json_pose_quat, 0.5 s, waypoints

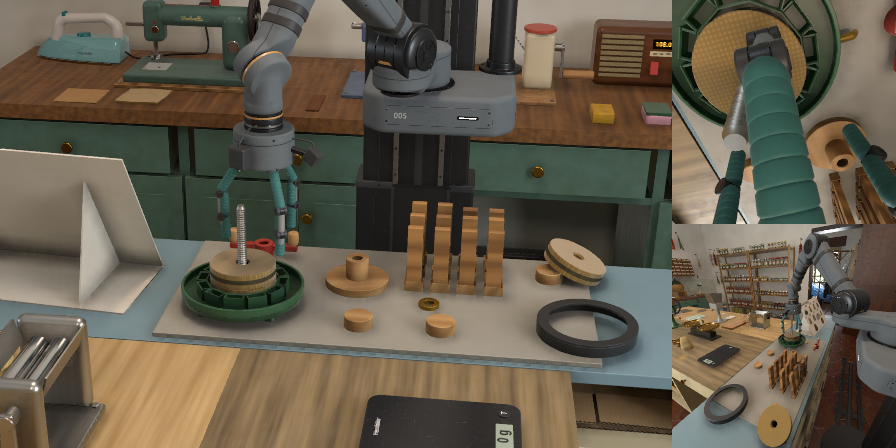R 526 -225 118, 1 0 -100, -87 -50 -1, 120. Camera 2239 97 894, -91 -11 -40, -12 99 1
{"arm": {"position": [0.526, -0.225, 0.118], "rotation": [0.002, -0.866, 0.500, -0.002], "gripper": 0.120}}

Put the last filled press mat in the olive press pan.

{"arm": {"position": [0.486, -0.114, 0.144], "rotation": [-0.031, -0.865, 0.500, -0.015], "gripper": 0.128}}
